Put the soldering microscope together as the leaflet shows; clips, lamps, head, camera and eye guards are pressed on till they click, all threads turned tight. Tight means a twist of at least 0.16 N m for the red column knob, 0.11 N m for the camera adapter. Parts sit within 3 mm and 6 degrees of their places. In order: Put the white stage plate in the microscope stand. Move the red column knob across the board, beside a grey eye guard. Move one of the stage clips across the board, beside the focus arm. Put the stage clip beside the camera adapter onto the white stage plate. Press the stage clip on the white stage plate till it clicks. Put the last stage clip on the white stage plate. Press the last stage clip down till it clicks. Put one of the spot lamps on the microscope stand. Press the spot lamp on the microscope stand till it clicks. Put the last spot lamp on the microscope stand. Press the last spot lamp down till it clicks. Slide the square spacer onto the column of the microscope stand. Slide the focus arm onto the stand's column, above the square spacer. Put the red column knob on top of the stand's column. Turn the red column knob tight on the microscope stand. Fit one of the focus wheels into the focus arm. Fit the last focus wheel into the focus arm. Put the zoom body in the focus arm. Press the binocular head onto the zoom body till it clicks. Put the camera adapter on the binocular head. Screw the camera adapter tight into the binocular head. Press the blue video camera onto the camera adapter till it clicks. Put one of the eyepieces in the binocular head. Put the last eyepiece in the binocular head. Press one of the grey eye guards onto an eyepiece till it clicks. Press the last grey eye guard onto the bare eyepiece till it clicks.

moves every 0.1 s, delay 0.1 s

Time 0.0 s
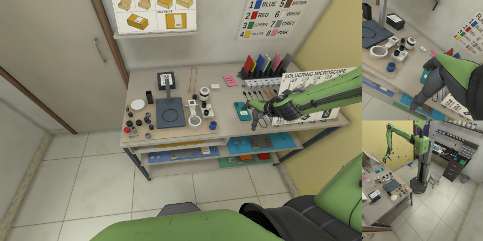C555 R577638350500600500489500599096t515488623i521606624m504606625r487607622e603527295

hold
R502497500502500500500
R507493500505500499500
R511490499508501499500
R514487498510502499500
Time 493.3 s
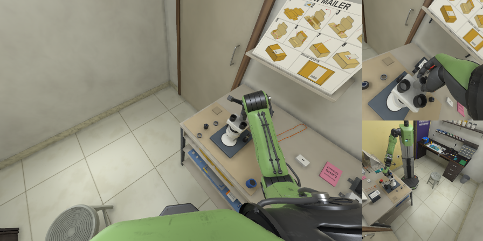C555 R575642358501600501561499579005t503533625i526560626m506545570r490541562e576624272

Rt512509497i494491496
Rt512510496i493491496
Rt512511496
Ri496489496
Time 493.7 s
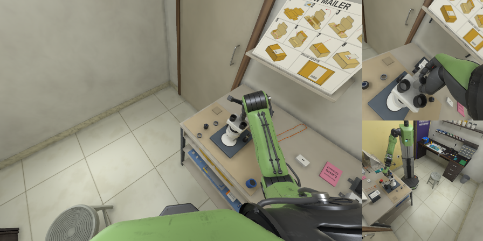C555 R575642358501600501561499579010t510529624i519564625m506545570r490541562e576624272

Rt509513496
Rt503499500i497502500
Rt501496500i498505500
Ri500505500
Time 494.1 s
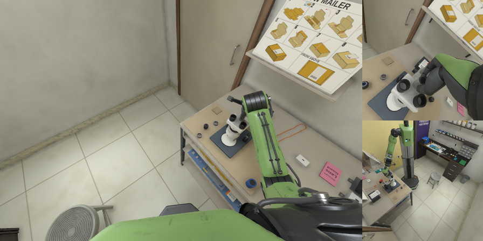C555 R575642358501600501561499579014t515527624i515566625m506545570r490541562e576624272

Rt495498500i506503500
Rt488502500i511499500
Rt485506500i514494500
Rt488508500i511492500
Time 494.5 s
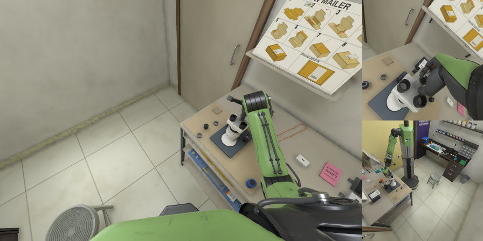C555 R575642358501600501561499579014t504527625i526567626m506545570r490541562e576624272

Rt496509499i504491499
Rt505511499i497489498
Rt510513498i493487496
Rt511507500i494491498
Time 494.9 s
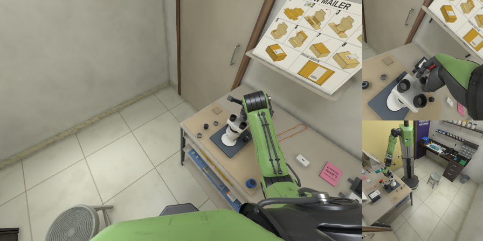C555 R575642358501600501561499579001t501535624i530558625m506545570r490541562e576624272

hold
Rt511507499i494492497
Rt511507498i494492496
Rt512508497i493491496
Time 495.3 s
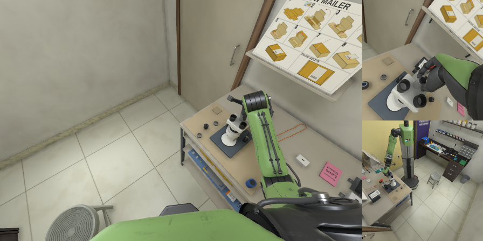C555 R575642358501600501561499579004t503533625i527560626m506545570r490541562e576624272

Rt513509497i494491496
Ri494490496
Rt511512496i495489496
Rt510513496
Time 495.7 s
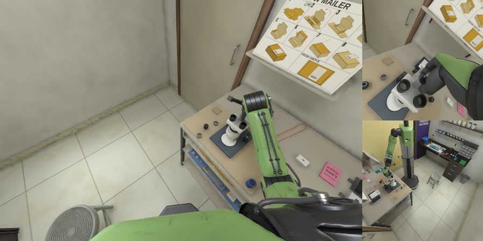C555 R575642358501600501561499579010t511529625i518564626m506545570r490541562e576624272

Rt504500500i498501500
Rt502497500i499504500
R499500500t501496500i500505500
Rt497497500i503503500
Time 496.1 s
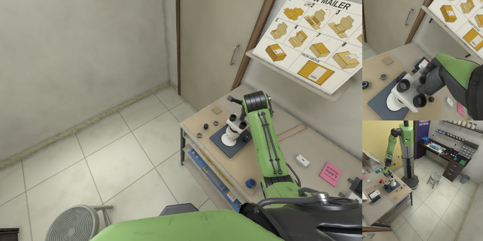C555 R575642358501600501561499579014t515527625i515567626m506545570r490541562e576624272

Rt491500500i509500500
Rt486504500i514496500
Rt486507500i513493500
Rt493508499i507492499
